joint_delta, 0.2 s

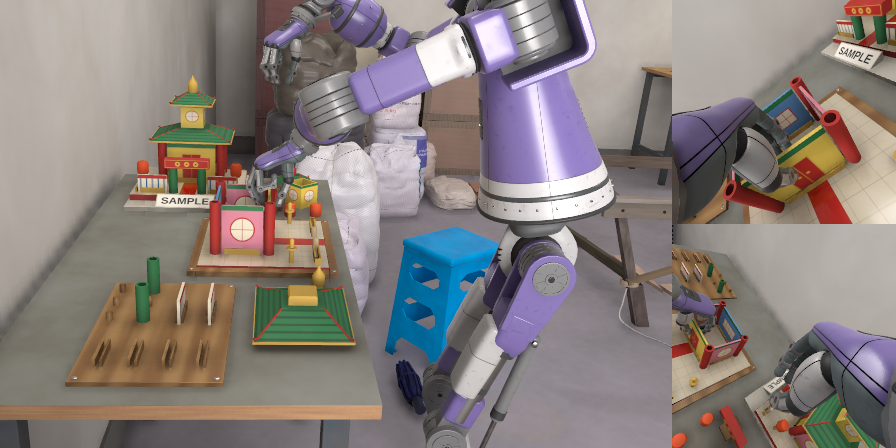R joints 50 58 -13 99 80 -85 -19, 476 -324 1109, 1 0 -100, 77 64 1, 20, tips 15 30 125, 24 65 125, 6 64 125, -10 40 66. L joints 77 8 -99 91 23 -85 101, 454 -74 889, 5 1 -100, -99 -11 -5, 18, tips 15 -30 124, 24 -63 125, 7 -63 125, -10 -42 60. Torso joints 515. Base. Camera 205 1343 1346, 7 -94 -33, -99 -9 5

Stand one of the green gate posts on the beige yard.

R500500500500500500500501t500500500r500500500 L501501501503501498499503t500502500i500498500m500498500r500501505
